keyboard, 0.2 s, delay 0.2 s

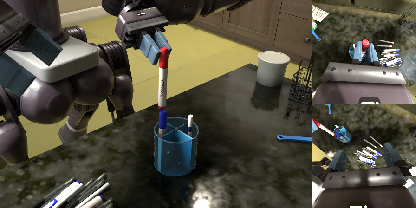R -176 227 479, 75 65 -11, -12 -2 -99, 94. L 9 285 666, 51 46 -73, -83 2 -56, 15. Camera 544, 0 52 85, 100 -1 0

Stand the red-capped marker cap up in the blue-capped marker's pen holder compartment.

L> d1 f12 s2 x15
